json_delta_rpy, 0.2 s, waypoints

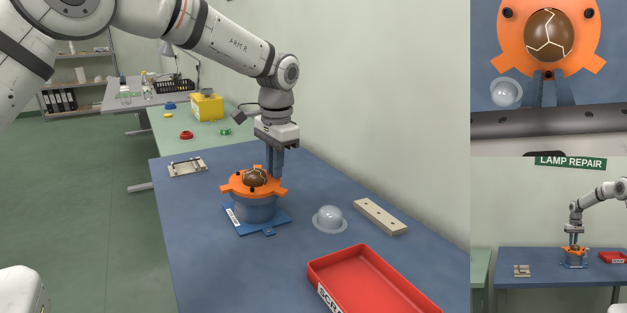R 667 196 110, -1 1 -100, -8 100 1, 16. Camera 385 -311 419, 31 85 -42, 93 -36 -4

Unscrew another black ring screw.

{"arm": {"position": {"x": -0.7, "y": 0.1, "z": 0.0}, "rotation": {"roll": 0.0, "pitch": 0.0, "yaw": 3.2}, "grip": 0.01}}
